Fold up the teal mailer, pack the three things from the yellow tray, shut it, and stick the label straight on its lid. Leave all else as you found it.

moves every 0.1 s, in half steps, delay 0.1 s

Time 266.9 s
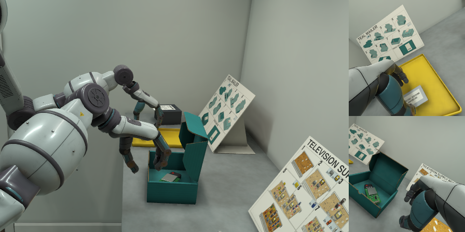C519 R494612479521597515594476524043t522526653i530589655m506589654e417605362 L484641634501600499404500473066t521485654i530399655m506399654e359629594

Le549526424
Le549522427
Le535512454
hold
hold
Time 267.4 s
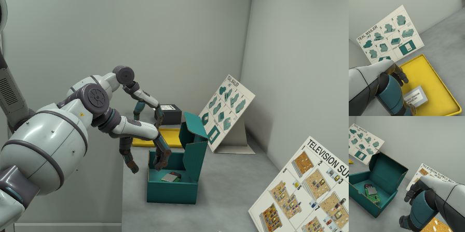C519 R494612479521597515594476524043t522526653i530589655m506589654e417605362 L484641634500600500404500473066t521485654i530399655m506399654e368633580

hold
L500500500
hold
L497512497
L495526496501496498500
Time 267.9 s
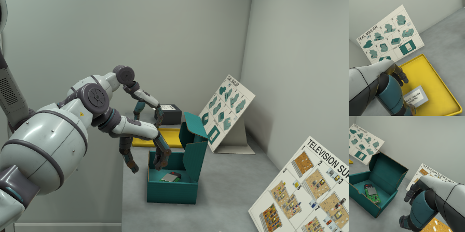C519 R494612479521597515594476524043t522526653i530589655m506589654e417605362 L484642634500600500404500473066t521485654i530399655m506399654e368633580

L494534498
L497528497
L500514500
L500506500
hold
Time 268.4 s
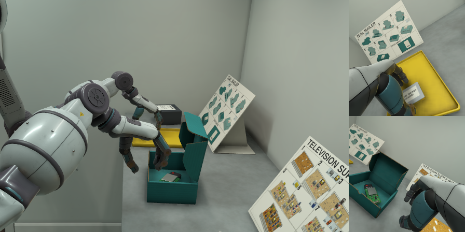C519 R494612479521597515594476524043t522526653i530589655m506589654e417605362 L483647633501600500404501472066t521485654i530399655m506399654e366635578

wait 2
L500504500
L502508501
L500512500
L500512500
L500512500
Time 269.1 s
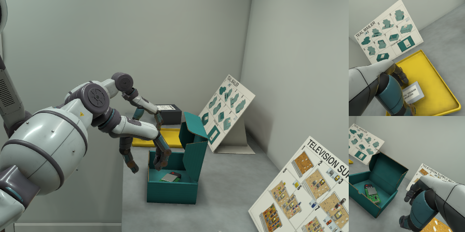C519 R494612479521597515594476524043t522526653i530589655m506589654e417605362 L483649634501600500404501472066t521485654i530399655m506399654e365635577

L500512500
L500512500
L500512500
L500500500
hold
